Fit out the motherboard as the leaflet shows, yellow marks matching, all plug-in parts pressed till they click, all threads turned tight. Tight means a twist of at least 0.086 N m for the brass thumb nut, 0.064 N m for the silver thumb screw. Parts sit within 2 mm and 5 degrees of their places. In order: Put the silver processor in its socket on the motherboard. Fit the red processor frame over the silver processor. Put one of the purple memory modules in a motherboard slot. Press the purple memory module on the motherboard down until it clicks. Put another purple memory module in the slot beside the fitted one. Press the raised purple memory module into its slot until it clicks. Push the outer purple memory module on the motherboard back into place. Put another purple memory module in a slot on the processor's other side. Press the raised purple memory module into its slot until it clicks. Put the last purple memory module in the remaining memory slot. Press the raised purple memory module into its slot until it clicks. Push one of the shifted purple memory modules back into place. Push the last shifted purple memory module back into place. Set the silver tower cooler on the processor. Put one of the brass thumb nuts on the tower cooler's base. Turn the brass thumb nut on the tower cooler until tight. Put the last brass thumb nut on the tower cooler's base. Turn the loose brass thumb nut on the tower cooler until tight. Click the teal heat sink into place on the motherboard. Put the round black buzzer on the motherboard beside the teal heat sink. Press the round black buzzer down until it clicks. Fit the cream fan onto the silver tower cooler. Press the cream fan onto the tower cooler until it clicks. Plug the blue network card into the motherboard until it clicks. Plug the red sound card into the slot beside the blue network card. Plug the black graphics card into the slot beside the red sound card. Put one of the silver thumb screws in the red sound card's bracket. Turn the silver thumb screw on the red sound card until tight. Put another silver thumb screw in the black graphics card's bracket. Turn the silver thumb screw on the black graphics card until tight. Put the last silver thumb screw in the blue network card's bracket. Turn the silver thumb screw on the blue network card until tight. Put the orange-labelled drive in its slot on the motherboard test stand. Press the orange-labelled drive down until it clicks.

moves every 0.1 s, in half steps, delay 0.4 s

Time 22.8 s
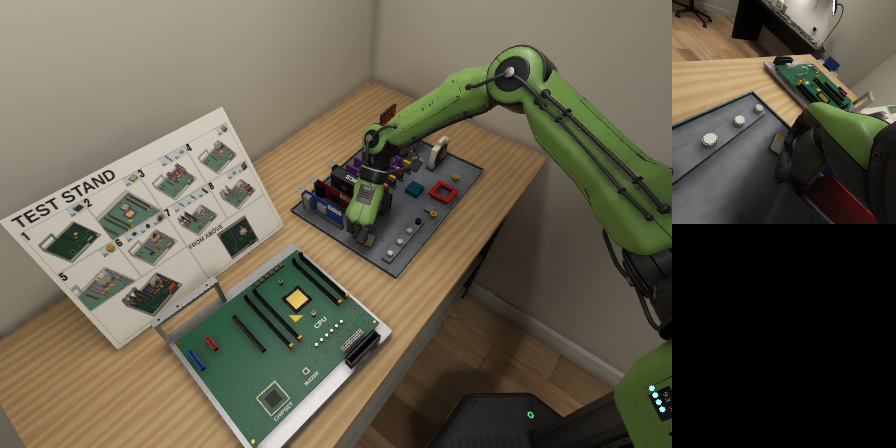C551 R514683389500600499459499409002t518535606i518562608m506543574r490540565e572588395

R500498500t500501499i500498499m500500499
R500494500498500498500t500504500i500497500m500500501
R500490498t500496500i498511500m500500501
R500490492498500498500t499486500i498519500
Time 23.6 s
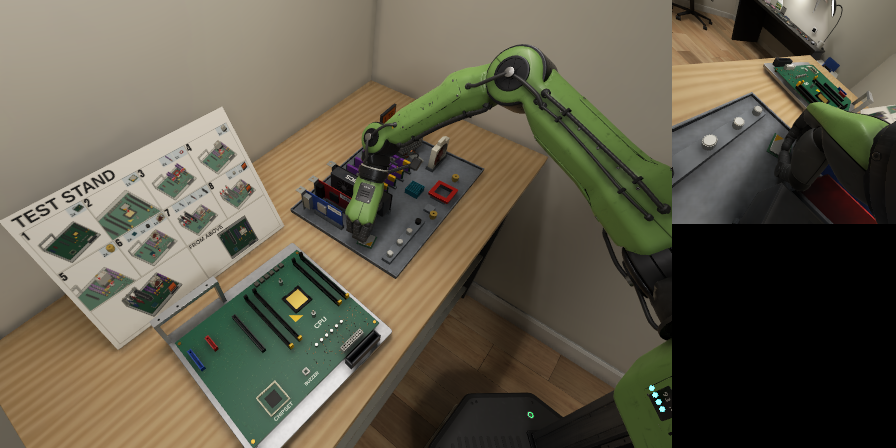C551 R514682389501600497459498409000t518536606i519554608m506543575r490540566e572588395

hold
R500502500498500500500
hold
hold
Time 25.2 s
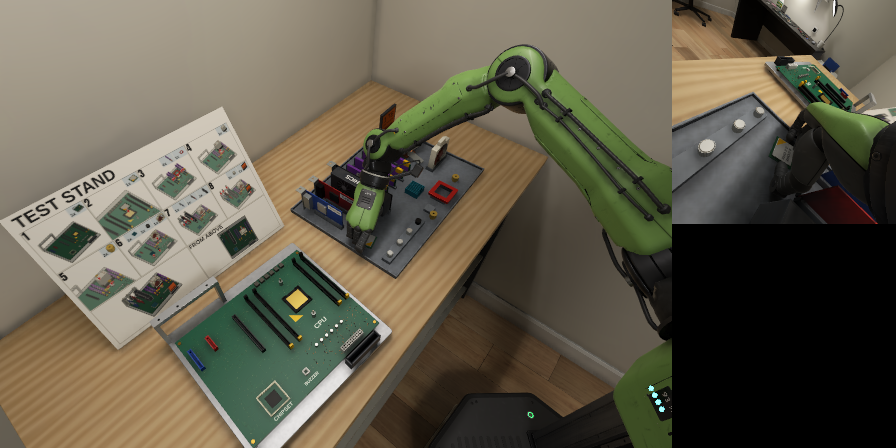C551 R514684386498600499459498409023t517521606i517573608m506544574r490540566e572588396

hold
Rt500505500i500495500
hold
Rt501504500
Rt501502500i500499500
R500500500t500499500i500498500
Rt500501499i501496499m500500498r500501498
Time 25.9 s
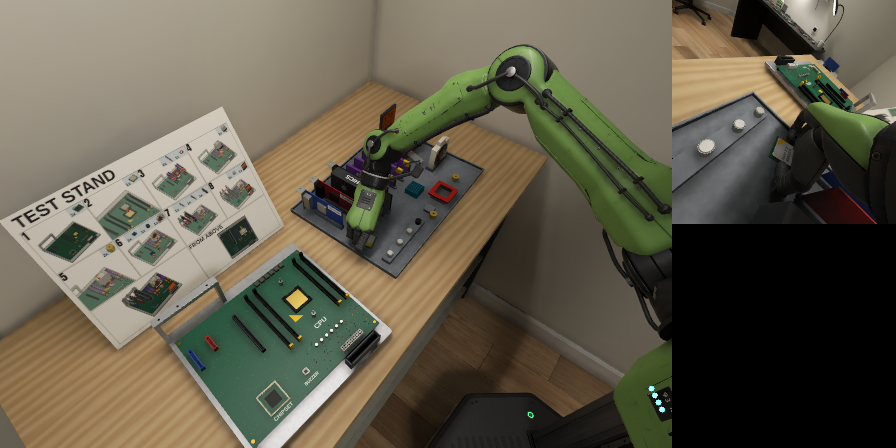C551 R514684386498600499459498409021t516522606i517573608m506544574r490540566e572588396

Rm500500497r500500497
Rt501504499i501495499m500500497r500500497
Rt500504499m500500497r500500497
Rt500504499i500495499m500500497r500500497
Rm500500497
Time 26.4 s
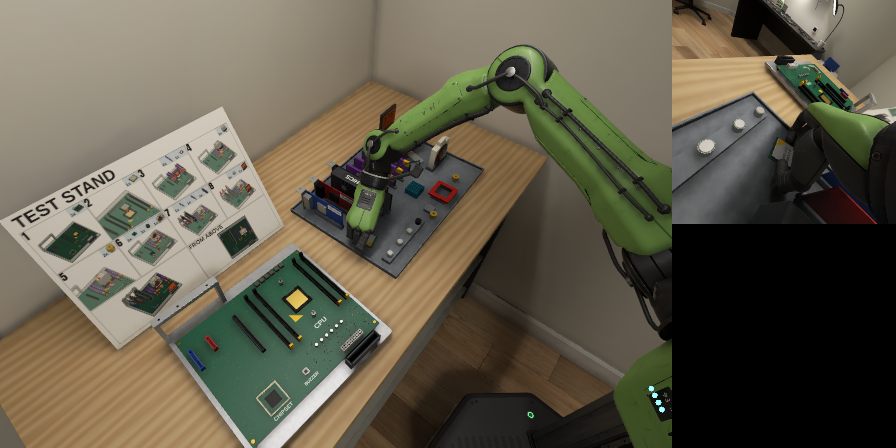C551 R514684386499600499459499409017t517524606i517569608m506544573r490540565e572588396

Rm500500497r500501497
Rm500500497
hold
Rt500504498m500500497r500501498
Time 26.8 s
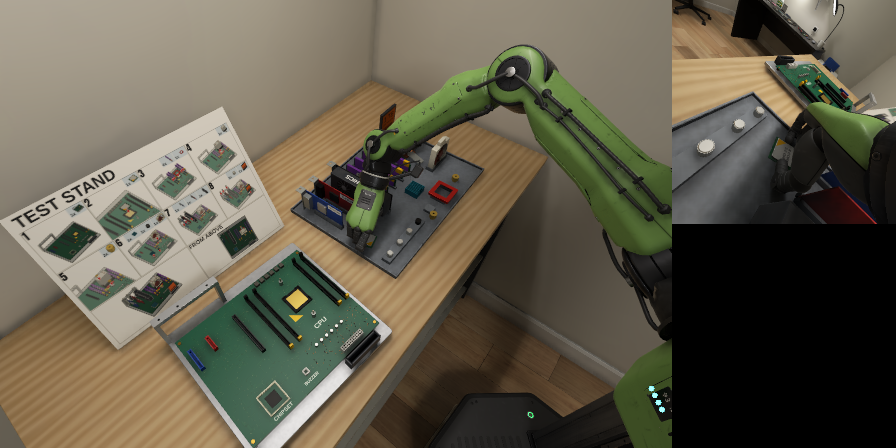C551 R514684386499600499459499409016t517525606i517567608m506544569r490540561e572588396

R500498500
R500494500498500498500
R500488500498500496500i501494498m500501499r500501499
R500484500496500496500
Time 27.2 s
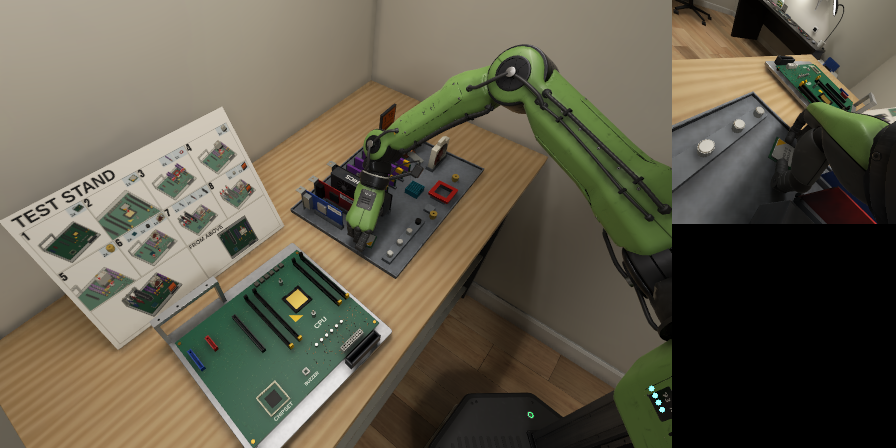C551 R514684386499600499459499409016t517525607i517567608m506544566r490541558e572588396

R500482498496500496500
R500482500496500496500
R500486500498498496500
hold
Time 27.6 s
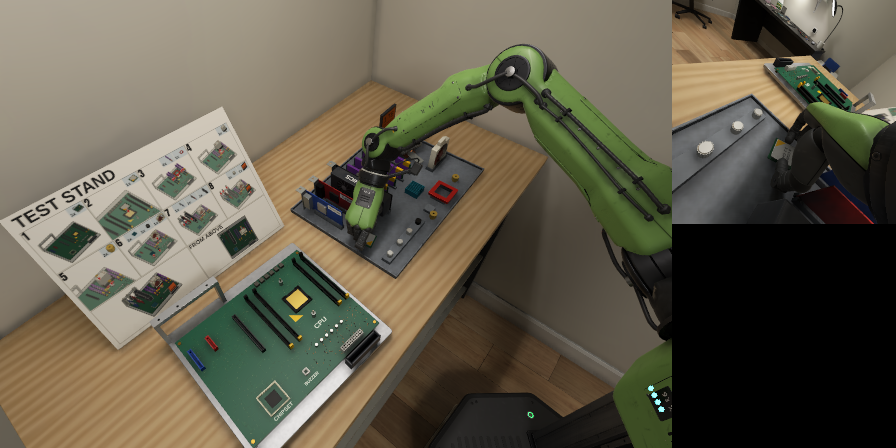C551 R514682386500600498459498409016t517525606i517568608m506544563r490543556e572588395

hold
hold
R502494500e502494500
R500480498e502480500
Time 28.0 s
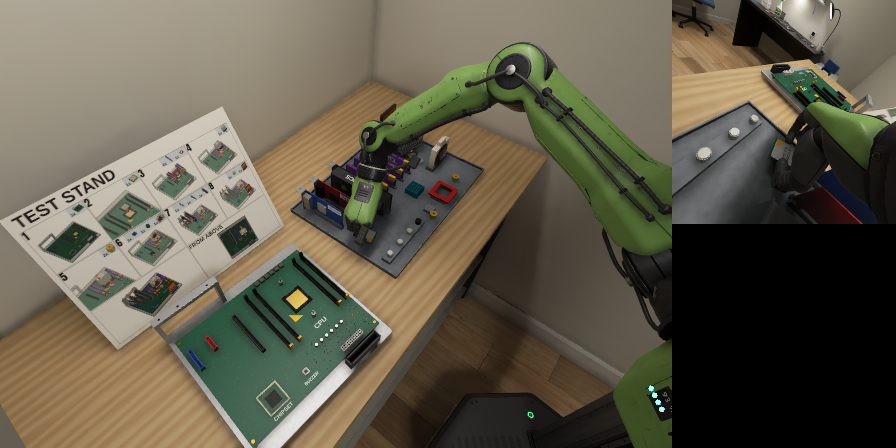C551 R514679386503600495460497409016t517525606i517568608m506545563r490543556e571587395

R500464498e502466500
R500456498e502458500
R502456500e502456500
R502464500e502464500
hold
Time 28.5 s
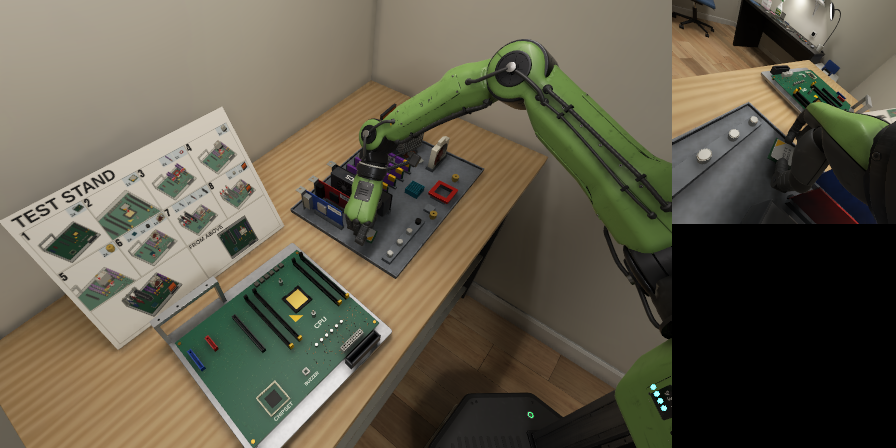C551 R514678386503600495460497409016t517525606i517568608m506545563r490543556e571585395

R500496500
hold
hold
hold
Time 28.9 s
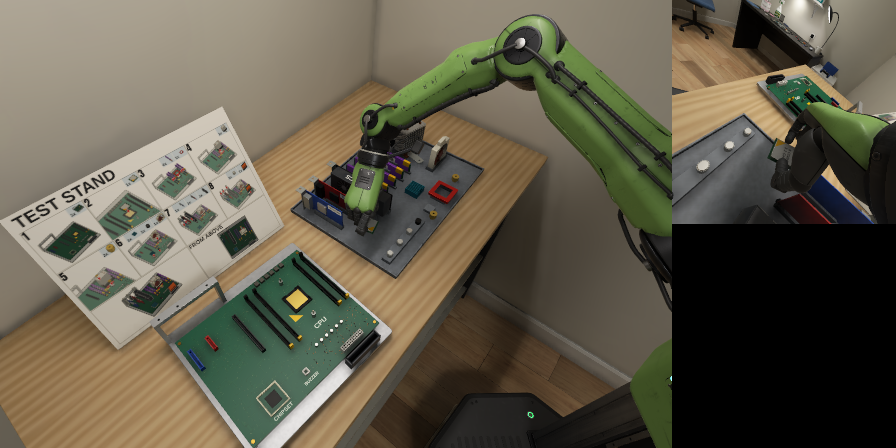C551 R514669386503600495460497409016t517525606i517568608m506545563r490543556e571576395

R498456500490498496500
R496412502482494493500
R496392502482492493500
R500394500484494491500
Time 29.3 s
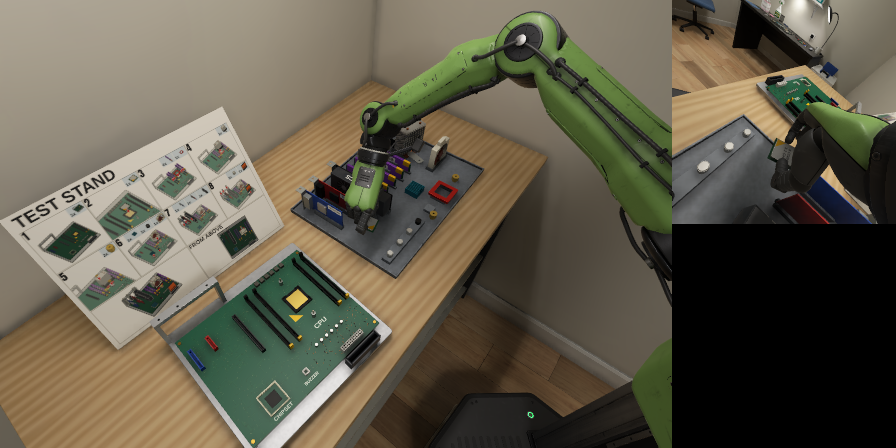C551 R514668386503600495460497409016t517525606i517568608m506545563r490543556e571576395

R500400494486500489500
R499410488489506487500
R499444476491516486500
R498480464491526482500
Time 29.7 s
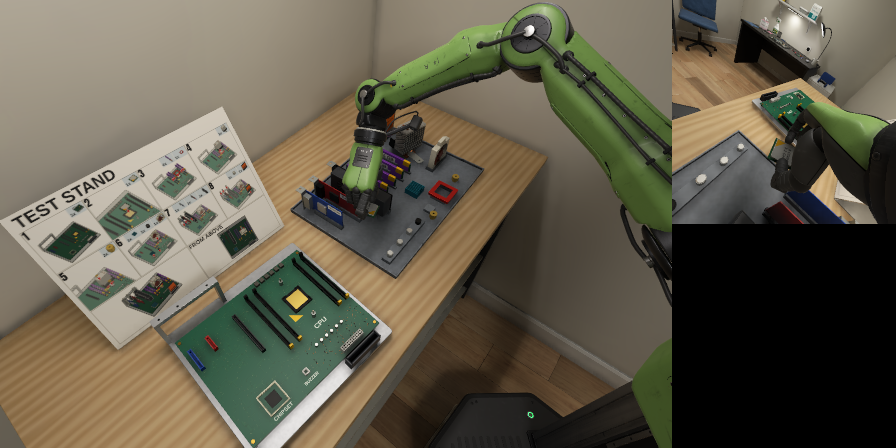C551 R513654386507599486463490408016t517525606i517568608m506545563r490543556e572572394

R496500460491530480500
R496500458491530480500
R496498458489530481500
R496498460491528484500
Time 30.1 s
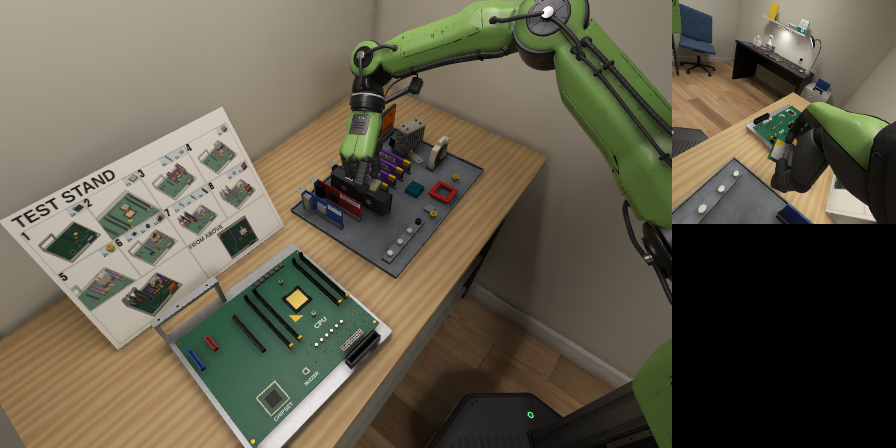C551 R513636383515596478457486411016t517525606i517568608m506545563r490543556e574566393

R497498474494518490500
hold
hold
R500500500500500500500
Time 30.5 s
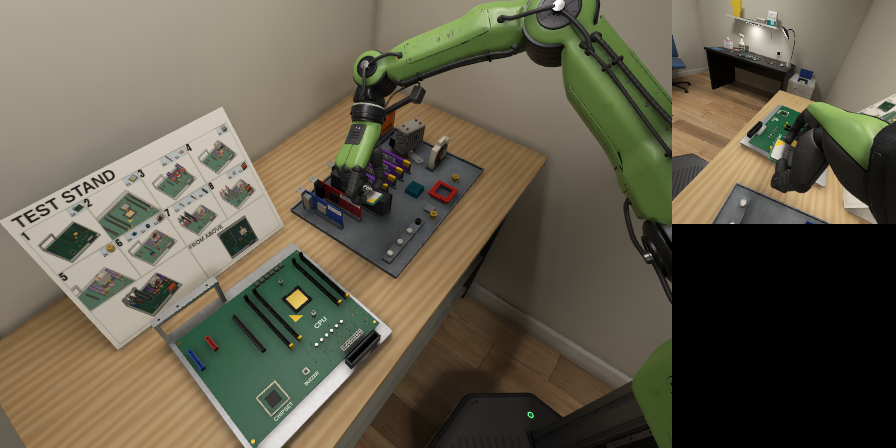C551 R512636374523592467437488423016t517525606i517568608m506545563r490543556e577566394

B500500501
B501500511
B502500528
B504500546
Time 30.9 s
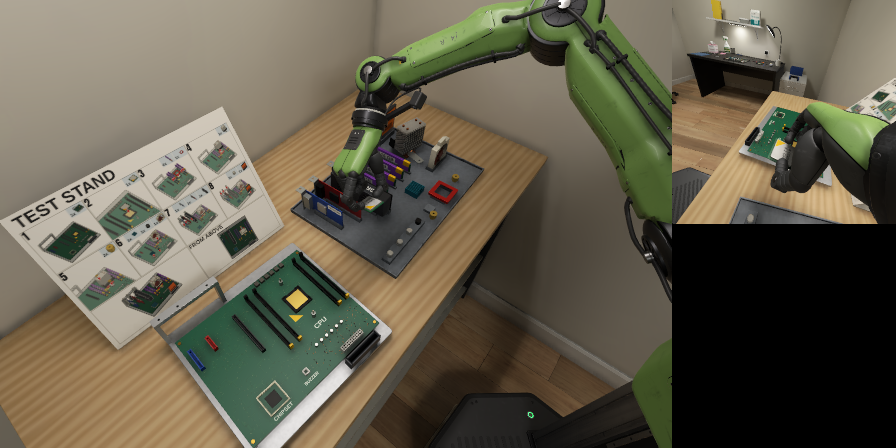C551 R512636371524589463431489429016t517525606i517568608m506545563r490543556e578565394

R498500496 B505500557
R498500496 B505500560
B504500553
B503500538
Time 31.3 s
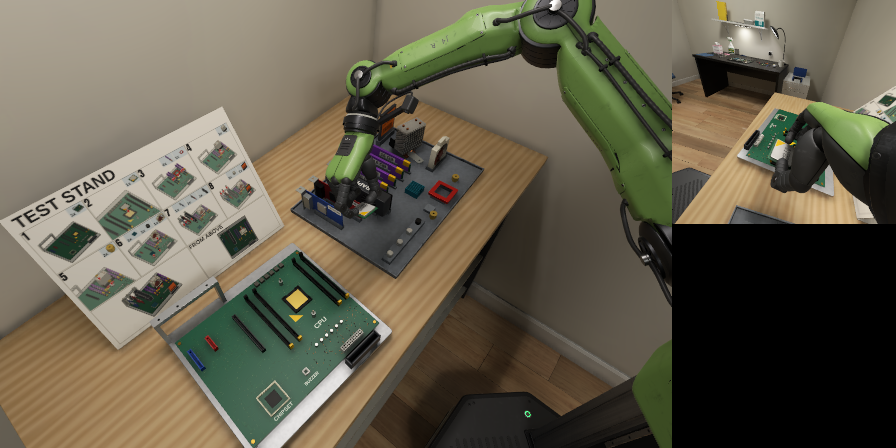C551 R507635365526589464434489425016t517525606i517568608m506545563r490543556e574566393

B502500519
Rt499503499i501493496 B508500501
R502500504 B521500489
B536499482
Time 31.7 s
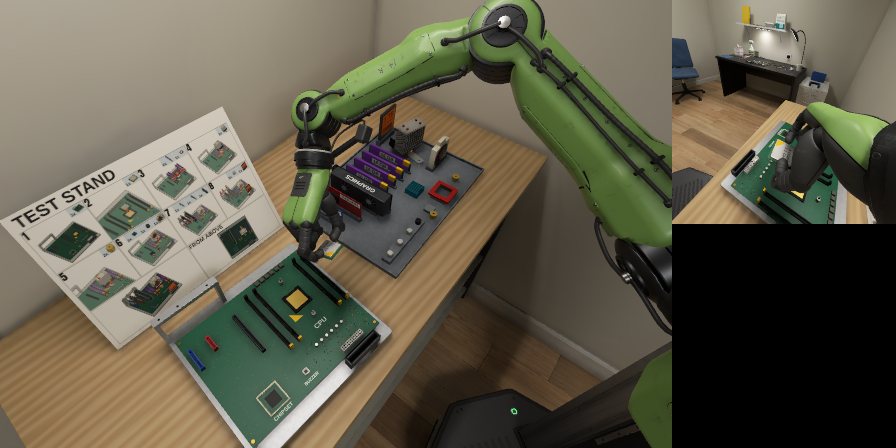C551 R493636343532589469447490416016t517525606i517568608m506545563r490543556e554565382

B543499480
B539499483
B526500489
hold
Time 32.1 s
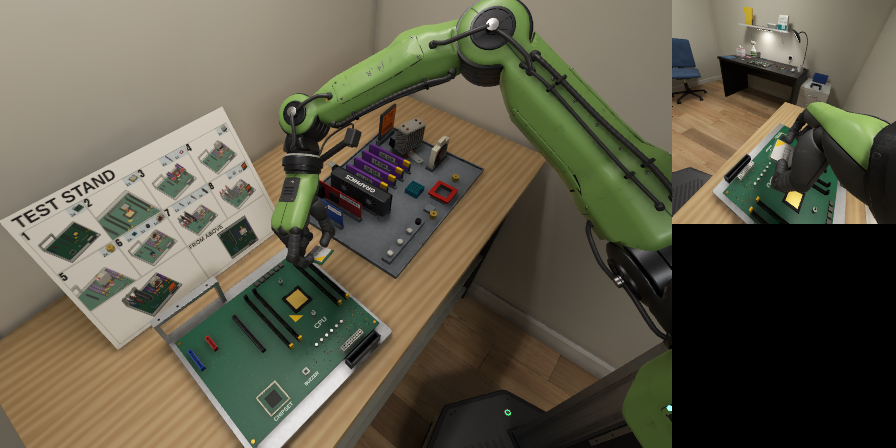C551 R488635342531590469447489416016t517525607i517567607m506545563r490543556e548565380

hold
hold
hold
Rt500504498i501495498
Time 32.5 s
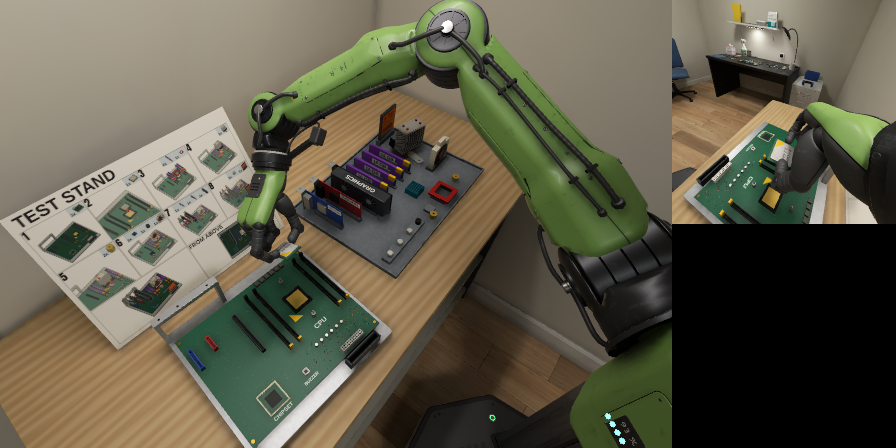C551 R476636345531589467444490418016t516525607i517567607m506545563r490543556e538566380

hold
hold
R502534498502504504500
R500572498506506506500
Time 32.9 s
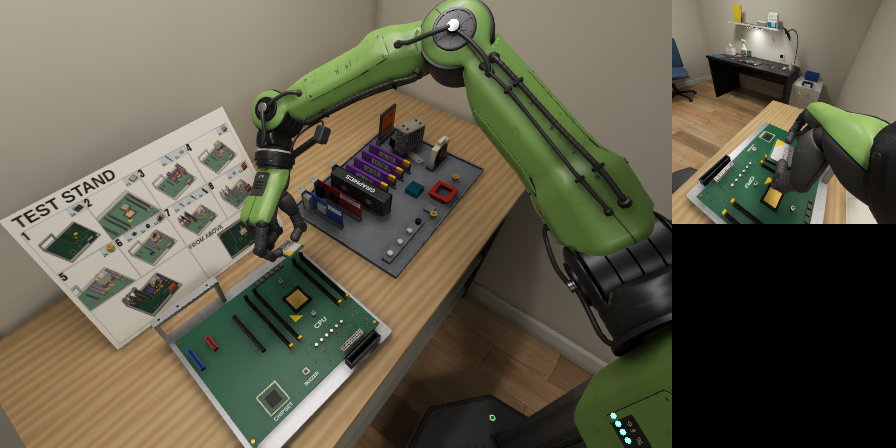C551 R477636345531589467444489418016t516525607i517567607m506545563r490543556e538566380

R500590498508508506500
R500586498510510508500
R502582498512512511500
R502580498513512513500
